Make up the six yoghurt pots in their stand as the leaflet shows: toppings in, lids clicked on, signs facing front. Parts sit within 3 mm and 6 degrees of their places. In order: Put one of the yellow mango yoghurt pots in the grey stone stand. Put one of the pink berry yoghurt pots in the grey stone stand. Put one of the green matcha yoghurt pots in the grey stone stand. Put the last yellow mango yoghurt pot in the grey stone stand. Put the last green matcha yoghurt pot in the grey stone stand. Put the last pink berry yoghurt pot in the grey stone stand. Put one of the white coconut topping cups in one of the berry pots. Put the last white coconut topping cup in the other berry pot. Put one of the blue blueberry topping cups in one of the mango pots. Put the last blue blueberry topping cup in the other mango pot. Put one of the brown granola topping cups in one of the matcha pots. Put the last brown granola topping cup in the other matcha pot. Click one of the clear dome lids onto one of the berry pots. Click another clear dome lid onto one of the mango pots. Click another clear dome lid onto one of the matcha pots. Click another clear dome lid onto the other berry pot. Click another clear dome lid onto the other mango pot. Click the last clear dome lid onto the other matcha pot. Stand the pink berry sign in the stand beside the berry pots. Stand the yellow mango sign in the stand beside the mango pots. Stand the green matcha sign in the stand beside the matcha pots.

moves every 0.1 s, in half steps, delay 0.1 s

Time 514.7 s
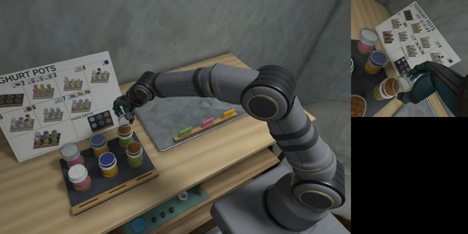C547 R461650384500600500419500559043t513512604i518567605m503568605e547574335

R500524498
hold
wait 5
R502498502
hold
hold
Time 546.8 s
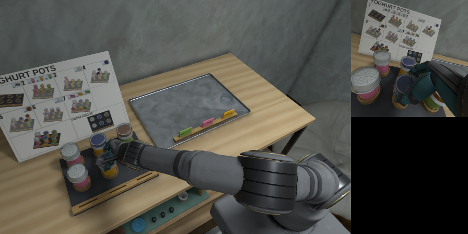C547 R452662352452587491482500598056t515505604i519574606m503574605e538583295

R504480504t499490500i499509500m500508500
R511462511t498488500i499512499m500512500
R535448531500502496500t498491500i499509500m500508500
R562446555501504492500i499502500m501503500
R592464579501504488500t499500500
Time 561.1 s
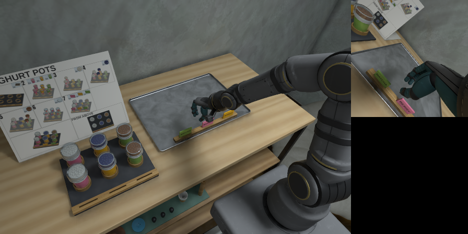C547 R534661404496600505445493583017t513523604i518553605m504554605e582559336

R561546537t500501500i500501500m499500500
R529544518500506498500m500501500
R508530503
hold
hold
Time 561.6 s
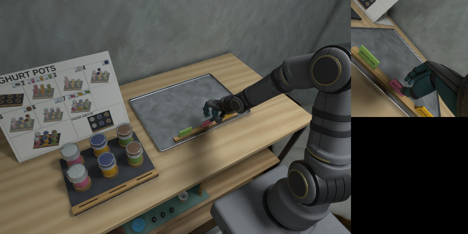C547 R542669408497600506450493586016t513525604i518554605m504554605e581562343

hold
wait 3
R498500502
hold
hold
hold
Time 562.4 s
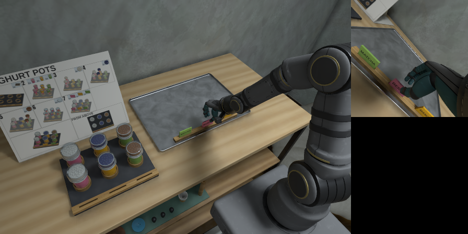C547 R542669409497600506450493586016t513525604i518554605m504554605e581562343

R500514500t500503500i500498500m500498500
R498528502t500505500i500496500m500495500
R498538502i500496500
R500536502t500504500i500495500m500495500
R500524500t500504500i500495500m500495500
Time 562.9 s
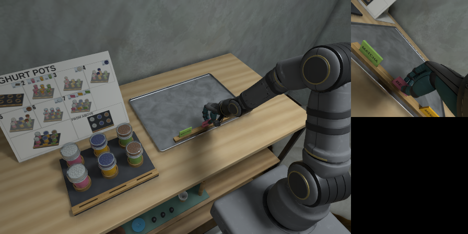C547 R542675409497600506450494586007t513529604i518550605m504550605e579564348

Rt500504500i500495500m500495500
Rt500504500i500495500m500495500
Rt500500499m500499500
Rt500504498i500498499m500499499
Rt501509496i500496497m500498498
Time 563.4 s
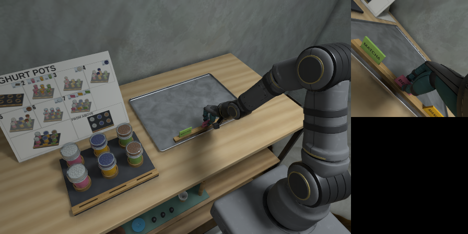C547 R541677409497600506450493586002t513531604i518545606m504545606e578565348

Rt501512496i500495497
Rt501510497
Rm500497499
Ri499494498
hold
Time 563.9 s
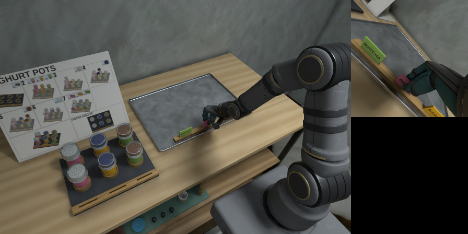C547 R541677409497600506450493586000t513533604i518545605m504546605e578565348

R500496502
R500480502
R500460500
R493434492
R483418483
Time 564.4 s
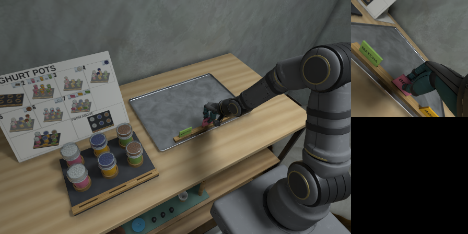C547 R541670408497600506450493586000t513533604i518545605m504546605e580562343

R472432476
R466458473502500498500
R464480473
R464484473
R466484473
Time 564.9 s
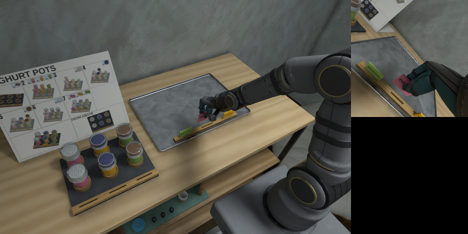C547 R534660402498600507450493586000t513533604i518545605m504546605e577558331

R466484471500500498500
R463486469
R459488467
R459490467500500498500
R459490467502500498500
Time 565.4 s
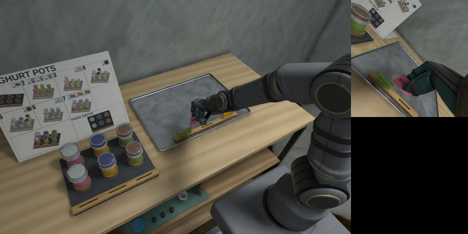C547 R526657395498600507450493586000t513533604i518545605m504546605e572558324

R459488467
R457488465502500498500
R434484447502500496500
R406478425
R386472406504498496500
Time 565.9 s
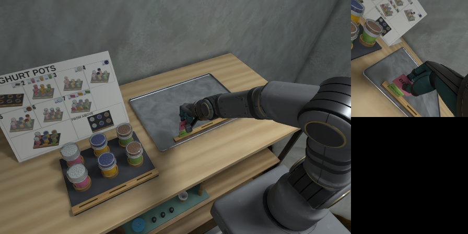C547 R511654384501600508450494586000t513533604i518545605m504546605e560562305

R382472401
R382472401504500496500
R382474403502500496500
R382474403502500496500
R384474405502500496500
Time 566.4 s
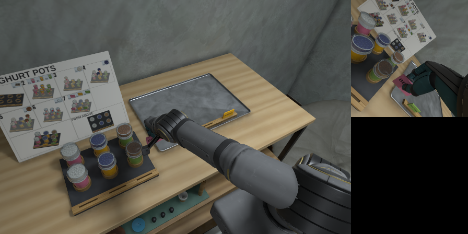C547 R483647360505599510450493586000t513533604i518545605m504546605e550580281

R384474405502500496500e465570469
R384474405502500496500e461566487
R384476405502498496500e454562506
R384478405502498496500m500496497
R389496408502498498500
